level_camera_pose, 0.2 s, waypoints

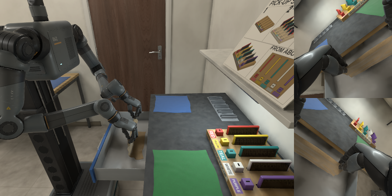R -112 551 652, -1 100 0, 100 1 -5, 0, tips 17 40 124, 24 53 125, 6 53 125, -13 47 121. L -100 551 851, -1 100 0, -100 -1 5, 0, tips 15 -36 124, 24 -49 124, 6 -50 126, -13 -48 121. Base. Camera 1379, -2 45 89, 100 5 0
R472638413499600500600501495000t500500500i500500500m500500500r500500500 L475638463499600500400499505000t500500500i500500500m500500500r500500500 B500500500

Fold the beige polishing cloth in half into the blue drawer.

R469640413499600500600501495000t505535481i498479490m500489494r499501500 L472640463t507462481i498521490m500512493
